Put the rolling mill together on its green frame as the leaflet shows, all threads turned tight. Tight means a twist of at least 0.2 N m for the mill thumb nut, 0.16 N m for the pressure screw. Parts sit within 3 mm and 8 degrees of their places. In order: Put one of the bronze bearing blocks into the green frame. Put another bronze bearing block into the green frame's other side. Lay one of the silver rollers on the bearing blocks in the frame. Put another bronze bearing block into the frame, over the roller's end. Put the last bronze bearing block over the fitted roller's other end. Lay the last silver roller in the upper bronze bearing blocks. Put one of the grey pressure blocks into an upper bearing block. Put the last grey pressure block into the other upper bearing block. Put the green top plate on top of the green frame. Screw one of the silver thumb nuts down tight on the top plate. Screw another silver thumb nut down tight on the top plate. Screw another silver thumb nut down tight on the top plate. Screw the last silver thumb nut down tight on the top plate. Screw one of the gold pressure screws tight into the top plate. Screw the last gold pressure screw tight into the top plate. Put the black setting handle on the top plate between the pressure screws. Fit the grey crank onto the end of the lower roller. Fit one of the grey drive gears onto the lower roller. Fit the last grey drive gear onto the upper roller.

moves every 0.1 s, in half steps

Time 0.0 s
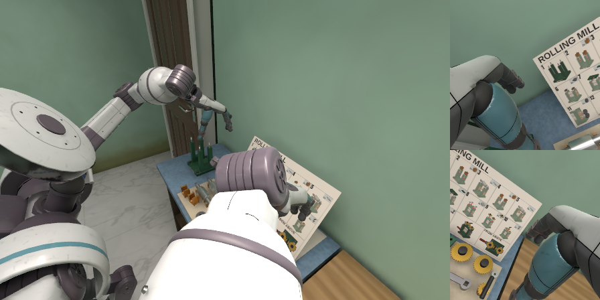C534 R529604325499600500584501555119t521486652i530630654m506630655e471571203 L488601438500600499417499444119t522514652i530370654m506370654e382582494

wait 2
R500496500
R500492500e498490499 L500502500e497496501
R500486500e496484498 Le497494501
R498484499e496480498 Le496490500
R498482499e496478500 Le496490500
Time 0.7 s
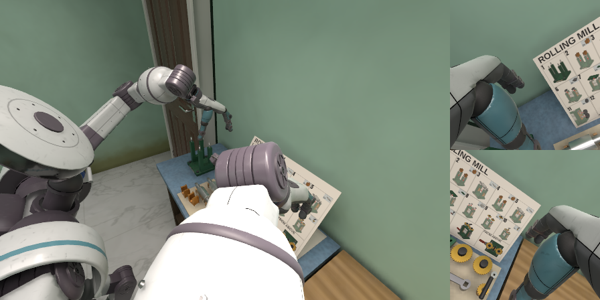C534 R529602325499600500584501555119t521486652i530630654m506630655e471569203 L488601438500600499417499444119t522514652i530370654m506370654e381581494

R500478500e496472500 Le496488500
R500474500e496468500 Le495488502
R500470500e494464499 Le493484501
R500468500e494462499 Le493482501
R500464500e494458499 Le493482501
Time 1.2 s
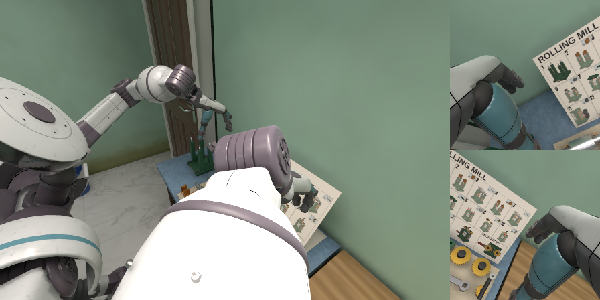C534 R529595325499600500584501555119t521486652i530630654m506630655e470561203 L488601438500600499417499444119t522514652i530370654m506370654e380577494

R500462500e494454499 Le493480501
R500460500e494452499 L500502500e493478501
R500458500e494450499 Le491476500
R500454500e494450499 Le491476500
R500454500e493448501 Le493476501
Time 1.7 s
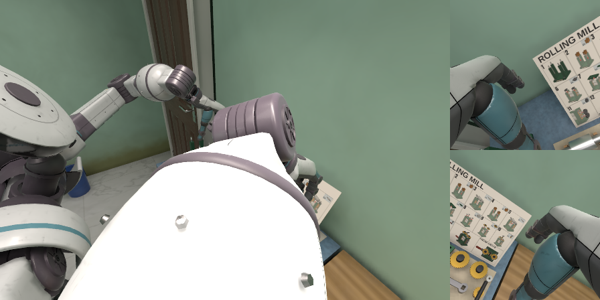C534 R529584325499600499584501555119t521486652i530630654m506630655e468548204 L488601438500600499417499444119t522514652i530370654m506370654e378571494

R500454500e493448501 Le493476501
R500452500501500498500e491446500 L500502500e493476501
R500448500e491444500 Le491474500
R500448500e493442501 Le491474500
R500448500e493442501 Le491472500
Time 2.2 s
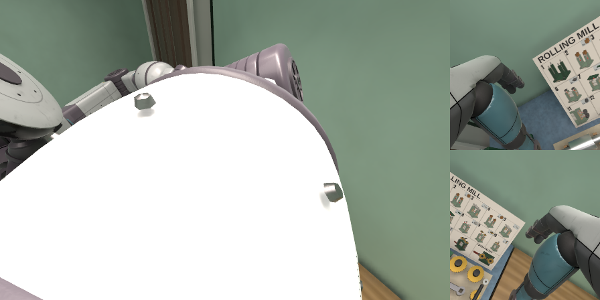C534 R529572325500600500584500555119t521486652i530630654m506630655e466535204 L488601438500600499417499444119t522514652i530370654m506370654e376565494

R500448500e493442501 Le492470499
R500450500e491442500 Le492470499
R500448500e490442502 Le492470499
R500456500e493446501 Le493472497
R498456499e491446500 Le491470496
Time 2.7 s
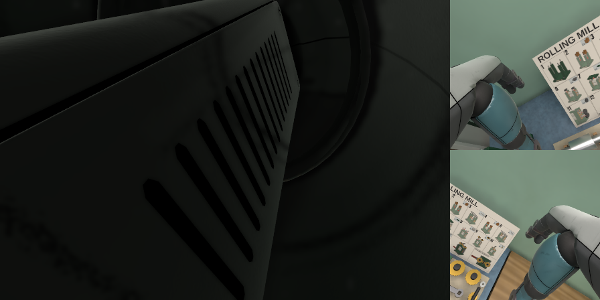C534 R529559325500600500584500555119t521486652i530630654m506630655e464520204 L488601438500600499417499444119t522514652i530370654m506370654e375557494

R498460499e491446500 L500500500e491470496
R500458500e491444500 Le492472494
R500458500e491442500 Le492468494
R500458500e489440500 Le491464491
R500462500e489440500 Le491464491
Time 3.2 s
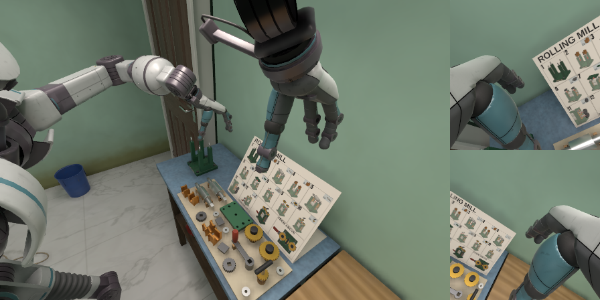C534 R529549325500600500584500555119t521486652i530630654m506630655e462506205 L489601438500600499417499444119t522514652i530370654m506370654e373549492

R500466500e489440500 L498498499e490464489
R500470500e489444500 Le490464489
R500474500e490452502 L500498500e491470490
R500478500e492460503 Le493478492
R500480500e493468501 Le493482492
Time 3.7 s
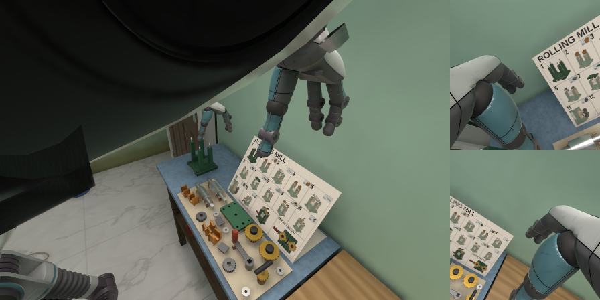C534 R529542325500600500584501555119t521486652i530630654m506630655e459492206 L488601438499600499417499444119t522514652i530370654m506370654e371542489

R502480501e493472501 L500494500
R502486501e497478503
R502492501500500500500e497484503 L500496500
Re497490501
R500500500
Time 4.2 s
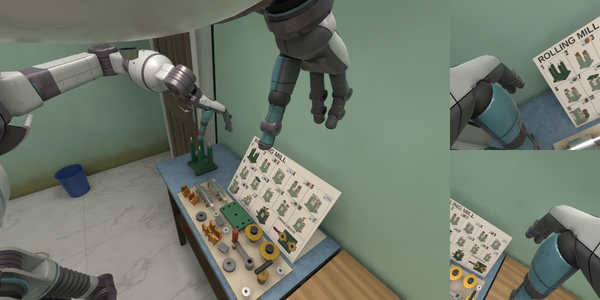C534 R529539325499600500584501555119t521486652i530630654m506630655e459487206 L488601438500600499417499444119t522514652i530370654m506370654e370539488

R500500500500500500500
hold
hold
hold
hold
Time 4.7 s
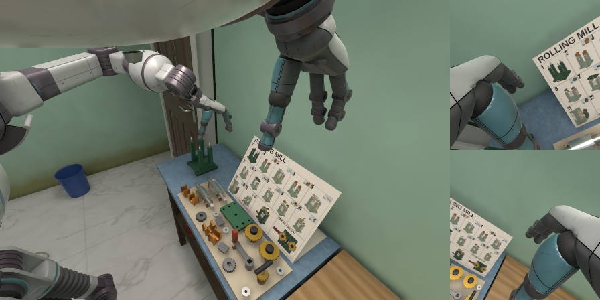C534 R529539325499600500584501555119t521486652i530630654m506630655e459487206 L488601438500600499417499444119t522514652i530370654m506370654e370538488

Lm500501500
Li498500500m500518500
Li495500500m500549485
Li493500499m502567457
Li494500499m503554443
Lm503526456
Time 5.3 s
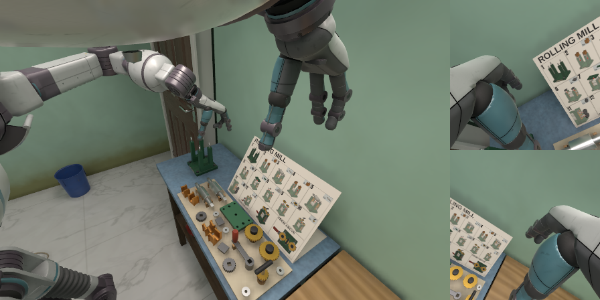C534 R529539325499600500584501555119t521486652i530630654m506630655e459487206 L488601438500600499417499444089t522514652i523371653m507439615e370538488

R500498500
Lm500501493
hold
hold
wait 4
L486516492t500498501i500510502
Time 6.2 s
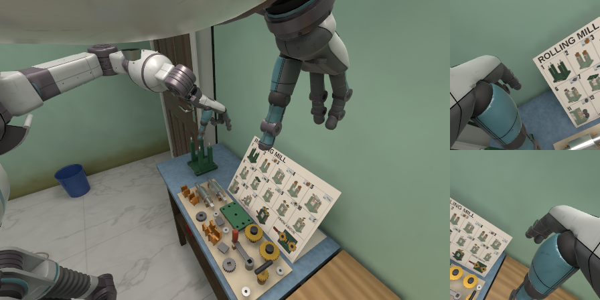C534 R529539325499600500584501555119t521486652i530630654m506630655e459487206 L488601438500600499417499444085t522514652i522371653m508446593e370538488

L472534483500502500500t500494501i500513502
L454556475t500491501i500514501
L445564471t500489501i500511500e474528508
L438574468t500489501i500511500e474532508
L439574466498502499500i500511500e475534506
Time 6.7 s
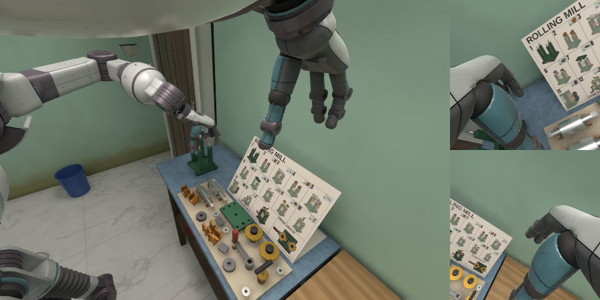C534 R529539325500600500584501555119t521486652i530630654m506630655e458486206 L476615431500600499417500445060t522499654i522392654m508446593e365544490

L437582465t499496498i499511500e477542507
L439578466t499494499i499511500e478542505
L438576463499502502500t500491499i500511500e481542503
L439574464t500490500i500505500e484542502
L442570468499502502500t500489500i500505500e484542502
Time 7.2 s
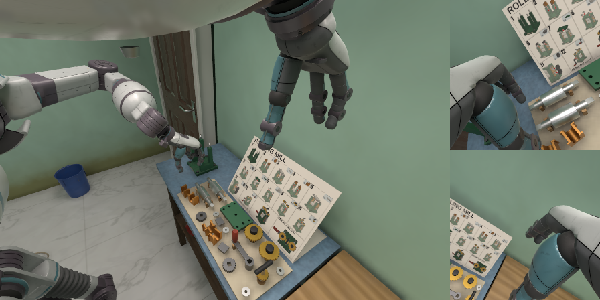C534 R529539325499600500584501555119t521486652i530630654m506630655e459487206 L461635422500600499416499446042t521488653i521406654m508446593e360555491

L449562473t500489500i500504500e487538501
L461548478t500488500e489530500
L474534484t500499500i500502500e494520499
L486518492t501492499i502511498m500500498
Lt501500500i500501500m500500501
